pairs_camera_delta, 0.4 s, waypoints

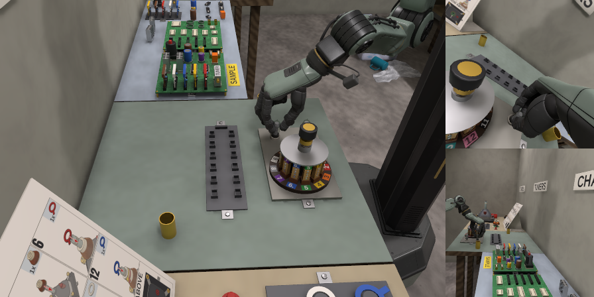R 134 -59 854, -4 75 67, -100 -5 0, 9, tips 20 42 148, 31 70 150, 8 71 149, -13 51 67. Camera 572, 1 -75 -66

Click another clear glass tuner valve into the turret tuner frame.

position x=+0 y=+1 z=+1 rotation rx=+0.0 ry=+0.1 rz=+0.0 grip=+3 thumb thumb_x=+0 thumb_y=-2 thumb_z=+0 index index_x=+0 index_y=+1 index_z=+0 middle middle_x=+0 middle_y=+1 middle_z=+0 ring ring_x=+0 ring_y=+0 ring_z=+0
